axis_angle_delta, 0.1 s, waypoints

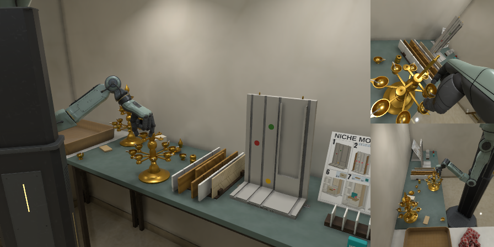R 145 -423 1048, -1 0 -100, -42 -91 0, 30, tips 20 23 148, 20 89 150, 8 53 81, -13 49 73. Base. Camera -1175 -429 1484, 95 -14 -29, -15 -99 -3

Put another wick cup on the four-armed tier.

position: -0.4 0.2 1.8; rotation: 0.82 -0.05 -0.57 0.8; gripper: 3.3; thumb: 0.0 -0.2 0.0; index: 0.0 0.2 0.0; middle: -0.1 0.0 0.7; ring: 0.0 -0.1 0.6
base: 0.0 0.0 0.0
